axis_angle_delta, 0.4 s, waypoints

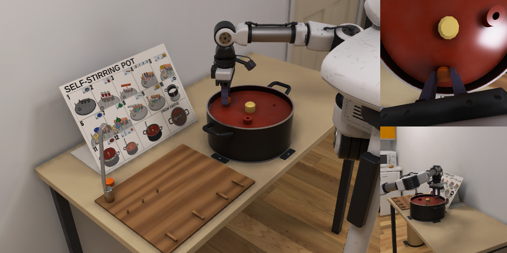R 727 -12 133, 0 0 -100, -62 78 0, 28. Base. Camera -193 831 835, 67 -50 -54, -63 -78 -6

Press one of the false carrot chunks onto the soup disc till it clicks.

position: 0.0 0.0 -0.9; rotation: -0.54 0.84 0.00 0.3; gripper: 2.0
base: 0.0 0.0 0.0
